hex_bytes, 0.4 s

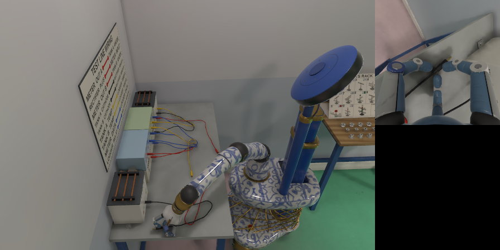R -152 1122 654, -52 85 -7, -54 -26 80, 23, tips 0 -20 133, 17 10 133, -17 10 132. Base. Camera 1134, -2 63 78, 100 3 0

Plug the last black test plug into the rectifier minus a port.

7D781584F800800800D6C800800800800800800800800800800800800
